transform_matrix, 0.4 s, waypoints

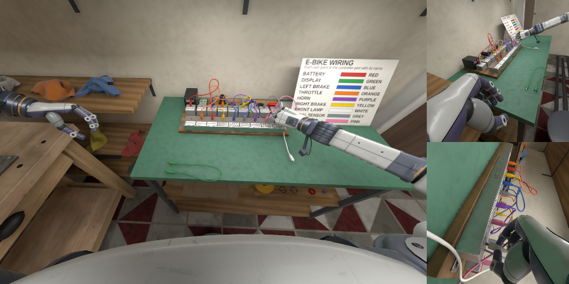R 625 -338 78, 89 -15 -44, 23 96 13, 0, tips 17 35 106, 19 56 108, 7 45 63, -10 43 56, -23 42 51. L 466 407 180, -33 -44 -83, -63 76 -15, 24, tips 15 -28 124, 21 -66 125, 4 -66 125, -12 -67 122, -27 -69 109. Base. Camera 125 -4 538, 61 -3 -79, -5 -100 0
right matrix: -0.400 0.230 0.887 0.625 0.213 0.965 -0.154 -0.338 -0.891 0.128 -0.435 0.078; gripper: 0.000; thumb: 0.017 0.035 0.106; index: 0.019 0.056 0.108; middle: 0.007 0.045 0.063; ring: -0.010 0.043 0.056; little: -0.023 0.042 0.051
left matrix: -0.700 -0.634 -0.330 0.466 -0.479 0.759 -0.442 0.407 0.530 -0.152 -0.834 0.180; gripper: 0.024; thumb: 0.015 -0.028 0.124; index: 0.021 -0.066 0.125; middle: 0.004 -0.066 0.125; ring: -0.012 -0.067 0.122; little: -0.027 -0.069 0.109
base: 0.000 0.000 0.000

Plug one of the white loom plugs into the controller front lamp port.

right matrix: -0.401 0.230 0.887 0.623 0.214 0.965 -0.153 -0.337 -0.891 0.128 -0.436 0.071; thumb: 0.021 0.054 0.094; index: 0.023 0.038 0.096; little: -0.022 0.042 0.051
left matrix: -0.700 -0.634 -0.330 0.466 -0.479 0.759 -0.442 0.407 0.530 -0.151 -0.834 0.180; gripper: 0.023
